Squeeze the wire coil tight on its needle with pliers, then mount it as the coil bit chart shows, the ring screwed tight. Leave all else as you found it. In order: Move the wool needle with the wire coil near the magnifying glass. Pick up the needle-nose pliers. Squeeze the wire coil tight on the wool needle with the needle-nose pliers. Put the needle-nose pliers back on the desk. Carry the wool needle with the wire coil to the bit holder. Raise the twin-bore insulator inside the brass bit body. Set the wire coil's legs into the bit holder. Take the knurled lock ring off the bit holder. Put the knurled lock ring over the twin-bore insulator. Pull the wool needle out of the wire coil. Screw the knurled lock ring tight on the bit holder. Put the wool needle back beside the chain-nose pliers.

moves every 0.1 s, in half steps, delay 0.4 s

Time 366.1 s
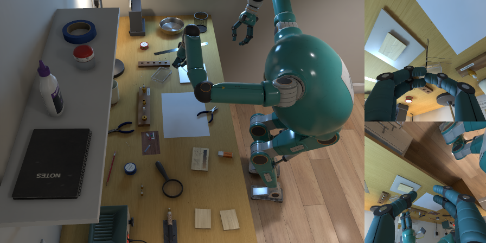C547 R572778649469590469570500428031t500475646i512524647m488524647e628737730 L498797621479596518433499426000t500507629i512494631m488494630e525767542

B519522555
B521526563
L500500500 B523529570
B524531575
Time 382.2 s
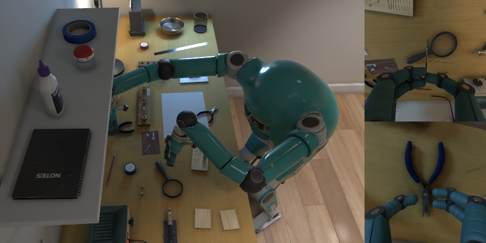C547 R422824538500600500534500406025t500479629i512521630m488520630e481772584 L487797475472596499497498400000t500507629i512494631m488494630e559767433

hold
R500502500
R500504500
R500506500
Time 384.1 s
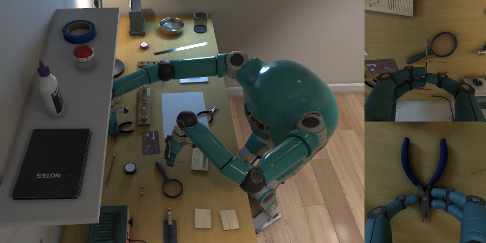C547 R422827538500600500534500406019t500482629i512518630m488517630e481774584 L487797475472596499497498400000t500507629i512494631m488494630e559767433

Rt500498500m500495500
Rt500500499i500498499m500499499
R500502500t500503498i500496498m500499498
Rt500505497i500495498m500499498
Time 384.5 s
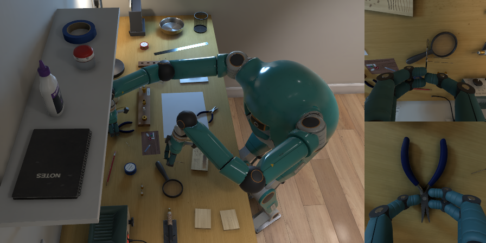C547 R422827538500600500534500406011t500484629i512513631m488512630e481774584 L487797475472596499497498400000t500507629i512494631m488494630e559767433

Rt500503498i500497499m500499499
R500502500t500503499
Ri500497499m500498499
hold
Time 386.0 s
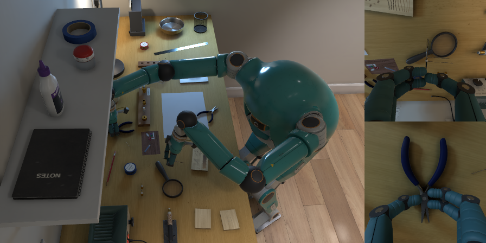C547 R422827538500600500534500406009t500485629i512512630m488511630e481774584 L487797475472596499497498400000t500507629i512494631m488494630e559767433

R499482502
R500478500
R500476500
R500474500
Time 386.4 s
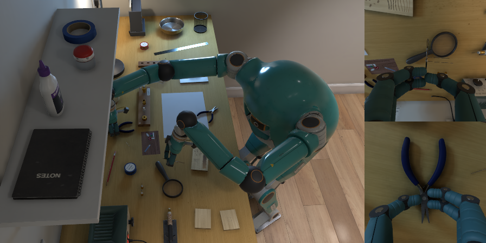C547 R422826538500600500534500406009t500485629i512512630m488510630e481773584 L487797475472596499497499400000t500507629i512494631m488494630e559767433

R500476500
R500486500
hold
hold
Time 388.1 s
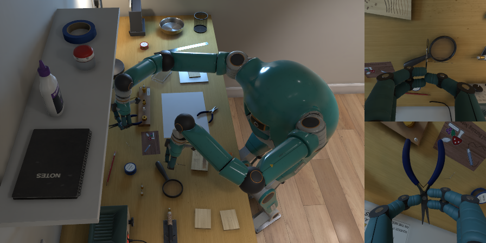C547 R436805528484599494562506422009t500485629i512512630m488510630e481767593 L488801473477597499500499400000t500507629i512494631m488494630e559768433

R579504461504464502500 L504516493501498494500
R585510464505464498500 L503512495501498494500
R586514466507464495500 L503512495501498494500
R587516467508464493500 L503512495500498496500e501494498
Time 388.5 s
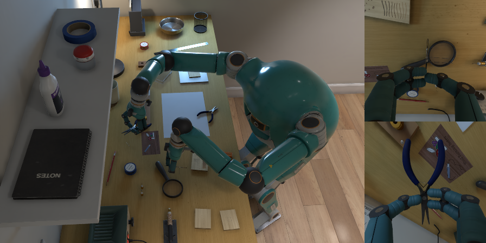C547 R450803519479597490580511442009t500485629i512512630m488510630e481767594 L489805472483599499502499400000t500507629i512494631m488494630e558769433

R587516467508466493500e499496466 L502512496500498496500e502488496
R587518467508466493500e500486464 L502508496500498496500e501488498
R581526471512466490500 L502508496e501494498
R576534473512468488500 L502508496502498496500
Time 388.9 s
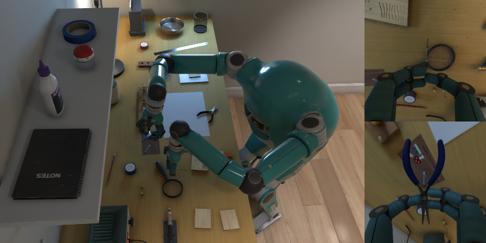C547 R469806511484598489593511465009t500485629i512512630m488510630e481769590 L490808471488599499503500400000t500507629i512494631m488494630e558770434

R560542478513472487500 L502508496
R541544485512478488500 L502506496501500498500
R524542492509486491500 L501506498499500497500
R513536495504492496500m500497499 L501506498
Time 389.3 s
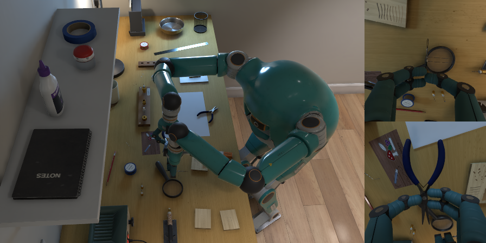C547 R487811505492599493599507491009t500485629i512512630m488510630e481769582 L490810470490600499504500400000t500507629i512494631m488494630e558768433

R503526499 L503504499501498498500
R500518500 L503504499501498498500
R500510500 L501502498
hold
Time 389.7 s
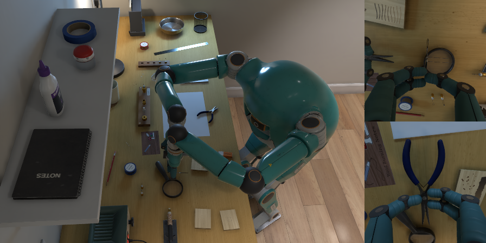C547 R496820502500600500600500505009t500485629i512512630m488510630e482774575 L491811469493600500505500400000t500507629i512494631m488494630e558769433

R500500500
L500500500
R500500500
R500502500
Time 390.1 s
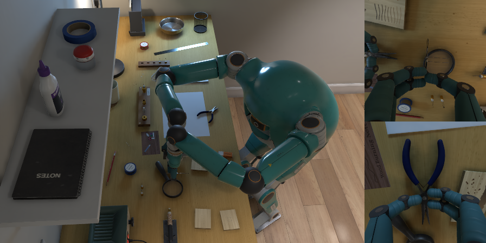C547 R496823502500600500600500506009t500485629i512512630m488511630e482776575 L491812469493600500506500400000t500507629i512494631m488494630e558769433

R500506500
R500508500
R500508500
R500506500
R500506500
R500506500
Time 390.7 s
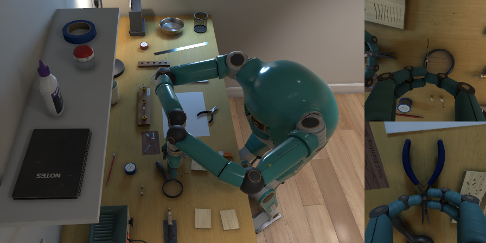C547 R496824502500600500600500506009t500485629i512512630m488511630e482776575 L491812469493600500506500400000t500507629i512494631m488494630e558769433

R500506500
R500506500
R500506500
R500506500
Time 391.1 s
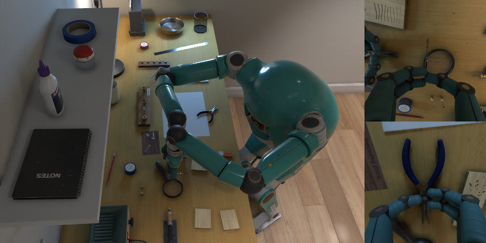C547 R496826502500600500600500506009t500485629i512512630m488511630e482777575 L491812469493600500506500400000t500507629i512494631m488494630e558769433

R500506500
R500500500
hold
hold
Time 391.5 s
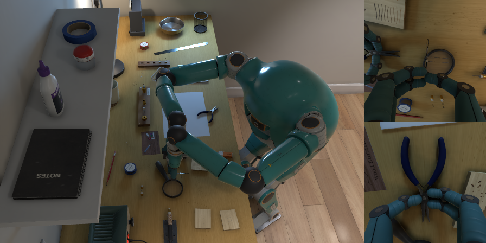C547 R496827502500600500600500506009t500485629i512512630m488511630e483778575 L491812469493600500506500400000t500507629i512494631m488494630e558769433

hold
hold
hold
Rt500503499i500497499m500497499
Rt500501500i500499500m500499500
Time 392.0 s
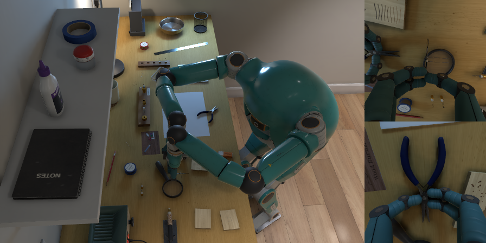C547 R496827502500600500600500506009t500485629i512511630m488511630e483778575 L491812469493600500506500400000t500507629i512494631m488494630e558769433

Rt500499500i500501500m500501500
R500500500t500498500i500502500m500502500
Rt500497500i500503500m500504500
Rt500496500i500504500m500505500
Rt500488500i500512500m500514500
Rt500483503i500520504m500520504
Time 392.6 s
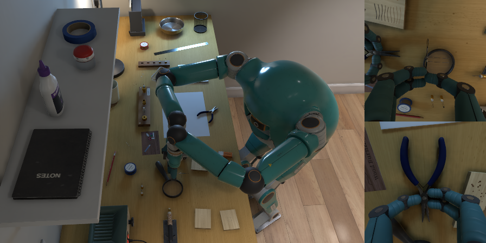C547 R496827502500600500600500506011t500484629i512512630m488511630e483778575 L491812469493600500506500400000t500507629i512494631m488494630e558769433

Rt500481511i500525515m500526515
Rt500475516i500519515m500520515
Rt500485512i500516513m500517513
R503520504503500499500t500488507i500516508m500517508
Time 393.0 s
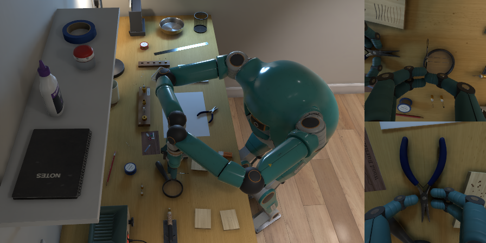C547 R496827502500600500600500506027t500476629i512520630m488520630e483778575 L491812469493600500506500400000t500507629i512494631m488494630e558769433

R501528503t500491504i500519506m500520506
Rt500495501i500521504m500521504
Rt500489501i500516503m500516503
Rt500493499i500509500m500509500
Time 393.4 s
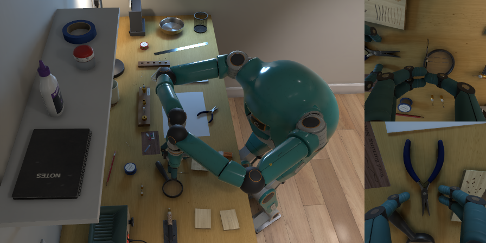C547 R496823502499600499600501506057t500460643i512534644m488535644e482776575 L491811469493600500506500400000t500507629i512494631m488494630e558769433

Rt500499499i500507499m500507499
Rt500506500
Rt500506501i500507501m500506501
Rt500510500i500504501m500503501
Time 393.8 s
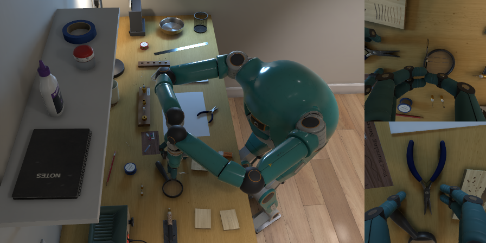C547 R495822501501600499600499506071t500449646i512537647m488538648e482776575 L491812469493600500506500400000t500507629i512494631m488494630e558769433

Rt500513500i500501501m500500501
Rt500513500i500501501
hold
Rt500508501i500504502m500503502
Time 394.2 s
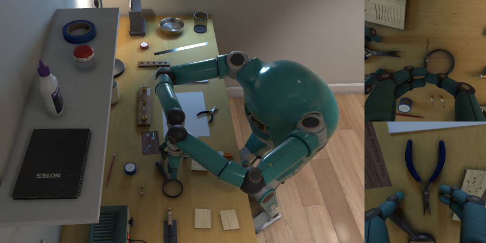C547 R495823501501600499600499506072t500448645i512536645m488537645e482776575 L491812469493600500506500400000t500507629i512494631m488494630e558769433

Rt500505501i500505502m500505502
R503522504t500504501i500506502m500506502
R504510504t500503500i500507502
R504492506t500502500m500506501
R503472513t500501500m500506501e496472507 L498500504
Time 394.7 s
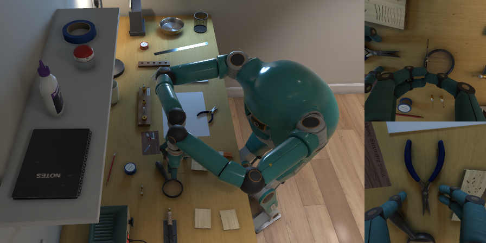C547 R495823501500600499600500506064t500454645i512535645m488536645e482776575 L491812469493600500506500400000t500507629i512494631m488494630e558769433

R497464534499498497500t500499500i500504500m500505500e493456532 L494502522
R493470555501498494500i500503500e493466555 L487504540
R491484558501498494500 L480510559500498500500
R494490548501498494500 L478514567
R496494536 L484520555
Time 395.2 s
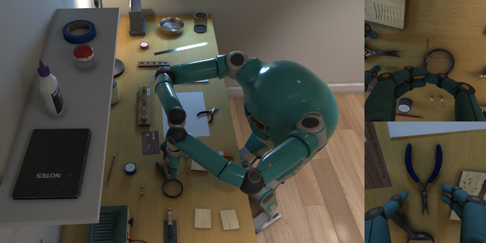C547 R496820503500600500600500506068t500456645i512541647m488541646e482774575 L491812469493600500506500400000t500507629i512494631m488494630e558769434

R497496525 L491524540500500500500
R500498513501500498500 L496524527
L499520520
L499512511
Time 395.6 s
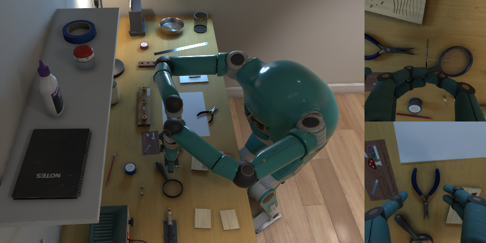C547 R494816514505600500600495507071t500455645i512544647m488544646e481769587 L487814480494600500507500400000t500507629i512494631m488494630e553770441

L500504504500500500500
L500500500
hold
R500502500 L501502498
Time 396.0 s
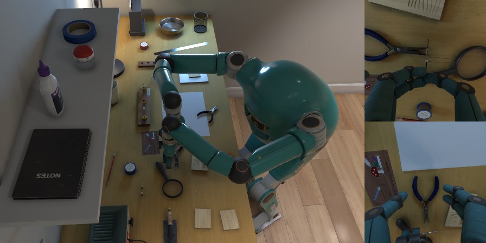C547 R494815518506600501600494507071t500455645i512544647m488544646e481769590 L486818487494600500507500400000t500507629i512494631m488494630e550772446

R504512500498504499500 L504512500500504500500
R509524500498508499500 L510522503500506500500
R506526501500508500500 L509526504500506500500
R503522499 L504522502
R501518498 L502516501
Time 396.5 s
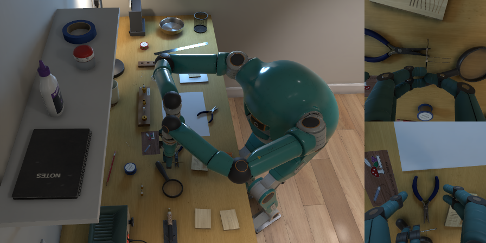C547 R494815517506600501600494507071t500455645i512544647m488544646e481769590 L486819488494600500507500400000t500507629i512494631m488494630e550772446

R500514500 L500514500
R500510500 L500510500
R500508500 L500508500
hold
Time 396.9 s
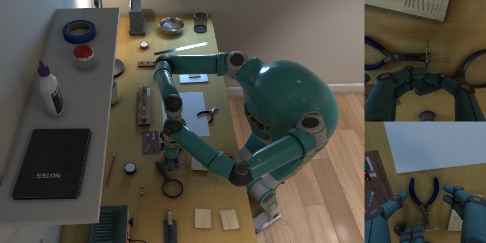C547 R495820517506600500600494503071t500455645i512544647m488544646e481771591 L488823488494600500503500400000t500507629i512494631m488494630e551775445

L500504500
hold
Lt500497498i500502499m500502500
Lt500497498i500501500
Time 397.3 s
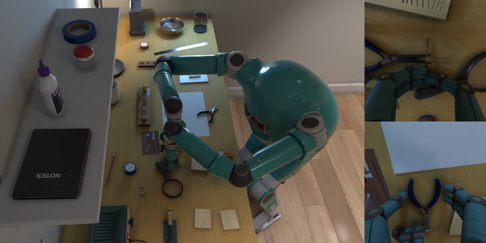C547 R495822517506600500600494503071t500455645i512544647m488544646e481772591 L488825488494600500503500400000t500507629i512494630m488494630e551776445

L500498500t500501499i500498501m500497502
Lt500510501i500489501m500489501
L498496499500500496500t500516501i500486500m500483501
L498496499499500493500t500515500i500484500m500484500
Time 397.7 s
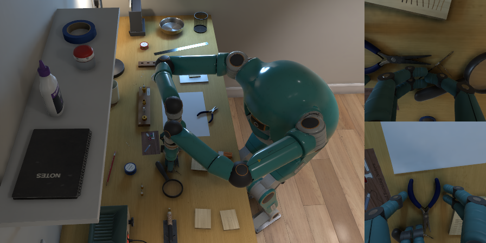C547 R496822517506600500600494503071t500455645i512544647m488544646e481772591 L488826488494600500503500400000t500507630i512496629m488497629e551776445

L499498502500502491500
L500500500502502492500
Rt500499500 L498500499500500496500
hold
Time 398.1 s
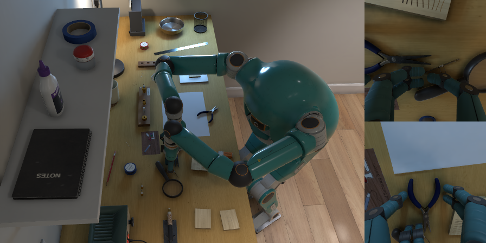C547 R496822517505600500600495503071t500455645i512544647m488544646e481772591 L488826488495600500503500400010t500515630i512488630m488488630e551776445

Rt500499501
hold
hold
L500490500
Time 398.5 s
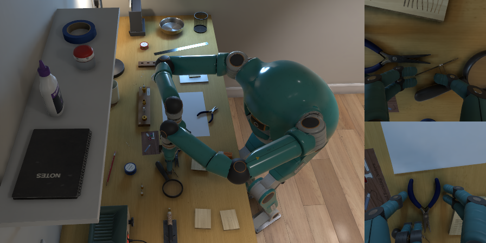C547 R496822517505600500600495503071t500455645i512544647m488544646e481772591 L488825488500600500503500400029t500524629i512478630m488478630e550775448

Rt500499500 L498476499500502500500
L495466493500510500500
L493464488497518501500
L489468481495526502500
L486478480495532502500
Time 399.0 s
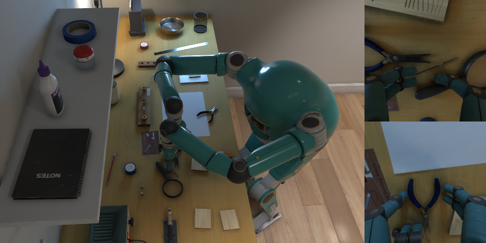C547 R496822517505600500600495503071t500455646i512544647m488544646e481772591 L488824488500600500503500400030t500524629i512477630m488478630e550775448

L485484477494536504500
Rt500499500 L486486478494536504500
L487486476494536504500
L486488475494536504500
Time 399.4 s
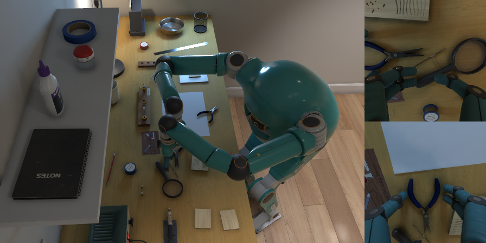C547 R496822517505600500600495503072t500455646i512544647m488544646e481772591 L486817485499600498487498401030t500524629i512477630m488478630e549770448

L485492477494534504500
L486494478495534502500
L486498478495536502500
L485500477494536504500
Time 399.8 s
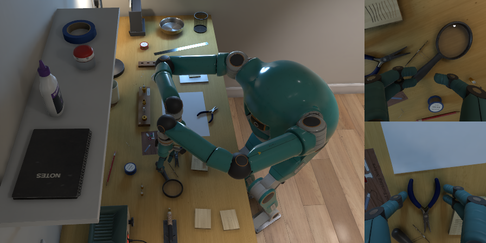C547 R496822517505600500600495503072t500455646i512544647m488544646e481772591 L483813480495600494462493408030t500524629i512477630m488478630e549767447

L485502477494534504500
Rt500499500 L487502476494534504500
L487502476494536504500
L488502479495534502500
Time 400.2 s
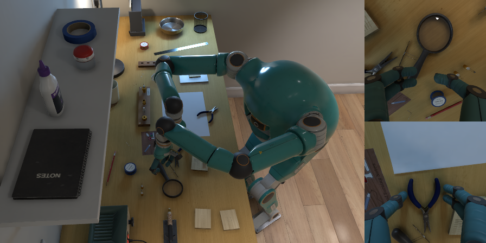C547 R496822517505600500600495503072t500455646i512544647m488544646e481772591 L480812475492599492439489422030t500524629i512477630m488478630e550765446

L491502487497520501500
L496500496499506502500
hold
hold
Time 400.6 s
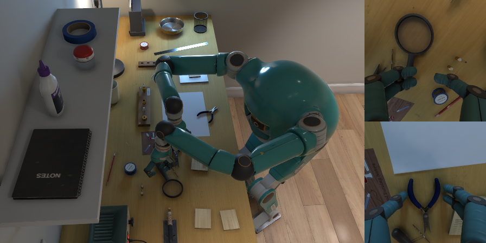C547 R496822517505600500600495503072t500455645i512544647m488544646e481772591 L477813470487599490421484441030t500524629i512477630m488478630e551764444

Li500502501
hold
Li500496501
Li500498501
Li500498501
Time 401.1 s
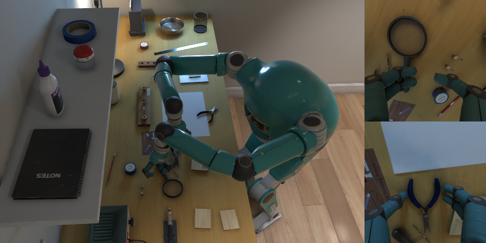C547 R496822517505600500600495503072t500455645i512544647m488544646e481772591 L476813469486599490418483446029t500524629i512478631m488478630e551764443

hold
Li500499501
hold
Li500499501
hold
Li500499501
hold
L501500498502498501500i500499501
L508498493505488507500
L515496487508478515500i500499501
L518496482511472519500
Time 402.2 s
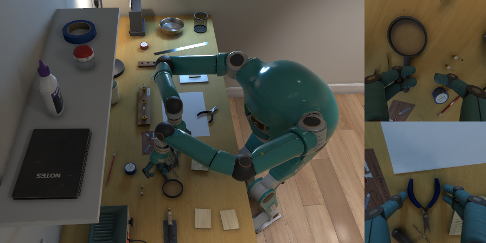C547 R496822517505600500600495503072t500455645i512544647m488544646e481772591 L476813469486599490418483446031t500524629i512475633m488478630e551764443

Rt500498500 L518496482511472519500i500499501
L517496484511472519500
L517496484511472519500i500499501
L517494484513472520500
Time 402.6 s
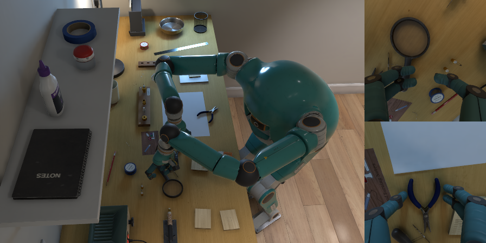C547 R496822517505600500600495503072t500455645i512544647m488544646e481772591 L478812467479598492426479436032t500524629i512474634m488478630e554765439

Rt500499500 L515496483512474517500i500499501
L510498489506484510500
L504500497503494504500i500499501
L500500500
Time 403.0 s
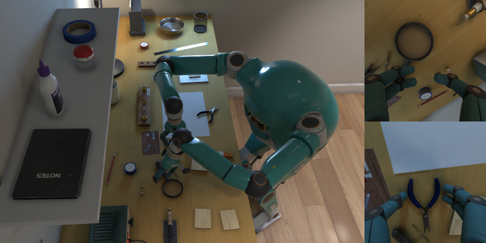C547 R496822517506600500600494503072t500455645i512544647m488544646e481772591 L481811464467594494444476421032t500524629i512473635m488478630e562768429

Li500499501
hold
Li500499501
Lt500510502i500494498m500487505
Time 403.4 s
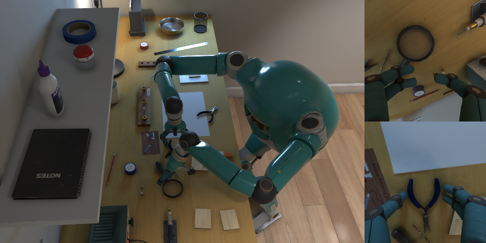C547 R496822517506600500600494503072t500455645i512544647m488544646e481772591 L483810462461592495455476414033t500524629i512472636m488478630e567770425

Lt500514509i500486509m500479516
Rt500499501 Lt500527516i500478510m500473515
Lt500528513i500476508m500474509
Lt500528507i500475503m500474503
Lt500520502i500477500m500476500
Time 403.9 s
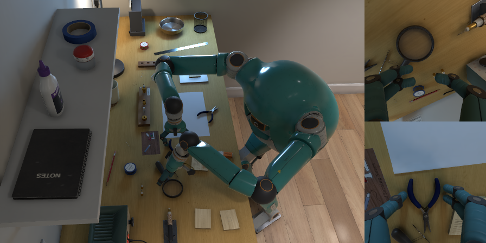C547 R496822517506600500600494503072t500455645i512544647m488544646e481772591 L483810462461592495454476414042t500529631i512468637m488471634e567770425

Lt500513500
Rt500499500 Lt500506500
Lt500504500m500499500
L500502500t500503499
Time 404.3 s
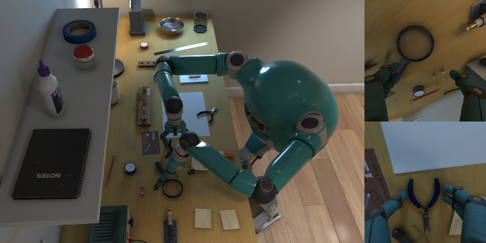C547 R496822517505600500600495503072t500455646i512544647m488544646e481772591 L483810462461592495454476414109t500563647i512437647m488437647e567770425

L500508500t500503499
L498512499
L498512499
L500512500
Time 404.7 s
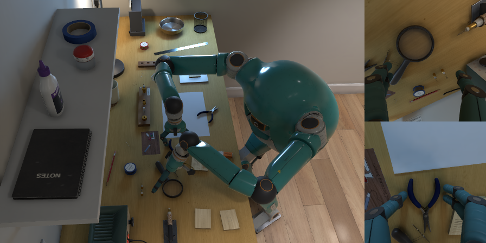C547 R496822517505600500600495503072t500455646i512544647m488544646e481772591 L483810462461592495454476414126t500573646i512426646m488426646e567770425

L500512500
L500512500
Rt500499500 L500510500
L499508502
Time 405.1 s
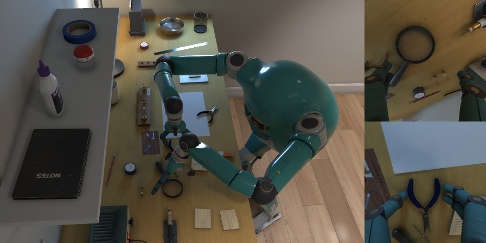C547 R496822517505600500600495503072t500455646i512544647m488544646e481772591 L483813462461592495454476414126t500575645i512426646m488426646e567771425

L497506501
L498506499
L500506500
L500506500
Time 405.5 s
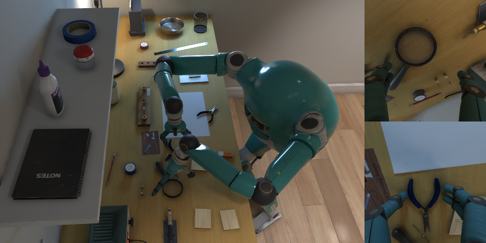C547 R496822517505600500600495503072t500455646i512544647m488544646e481772591 L483815462461592495454476414126t500575645i512426646m488426646e567772424

L500506500
L500506500
L500506500
L498506499
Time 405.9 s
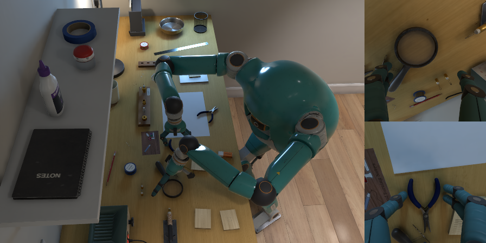C547 R496822517505600500600495503072t500455646i512544647m488544646e481772591 L483816462461592495454476414126t500575645i512426646m488426646e567773425

L498506499
R500500500500500500500t500499499 L500500500
L500500500
hold
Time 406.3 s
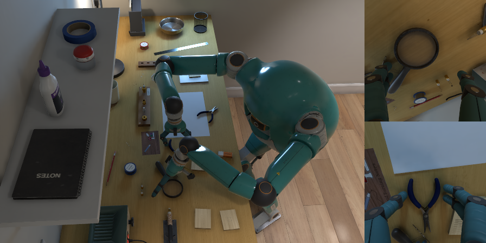C547 R496822517505600500600495503072t500455646i512544647m488544646e481772591 L483817462461592495454476414126t500575645i512426646m488426646e567774424

Rt500501500
Rt500501501
hold
hold
